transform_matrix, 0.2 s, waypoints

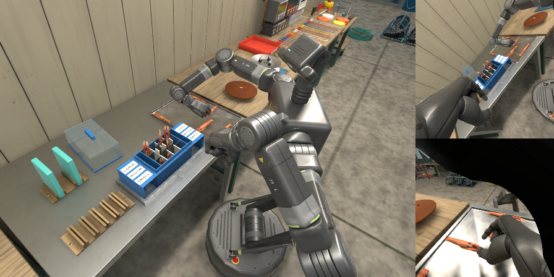R 354 -360 906, -28 -55 -78, -89 45 0, 10, tips 15 29 125, 15 64 125, 6 44 74, -10 40 66, -21 39 60. L 261 302 1236, 0 0 -100, -65 76 0, 9, tips 15 -30 124, 16 -65 126, 6 -43 74, -10 -40 66, -21 -40 59. Base. Camera 300 783 1753, 2 -73 -68, -99 -9 7
right matrix: -0.356 -0.891 -0.282 0.354 -0.699 0.454 -0.552 -0.360 0.620 0.001 -0.785 0.906; gripper: 0.010; thumb: 0.015 0.029 0.125; index: 0.015 0.064 0.125; middle: 0.006 0.044 0.074; ring: -0.010 0.040 0.066; little: -0.021 0.039 0.060
left matrix: -0.764 -0.646 -0.003 0.261 -0.646 0.764 -0.001 0.302 0.003 0.001 -1.000 1.236; gripper: 0.009; thumb: 0.015 -0.030 0.124; index: 0.016 -0.065 0.126; middle: 0.006 -0.043 0.074; ring: -0.010 -0.040 0.066; little: -0.021 -0.040 0.059
base: 0.000 0.000 0.000

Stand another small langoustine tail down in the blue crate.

right matrix: -0.358 -0.891 -0.279 0.353 -0.704 0.454 -0.546 -0.361 0.614 0.001 -0.790 0.892; gripper: 0.009; index: 0.014 0.064 0.126; middle: 0.006 0.043 0.075; ring: -0.010 0.040 0.067
left matrix: -0.764 -0.646 -0.004 0.261 -0.646 0.764 -0.003 0.302 0.005 0.001 -1.000 1.236; ring: -0.010 -0.041 0.066; little: -0.021 -0.039 0.058
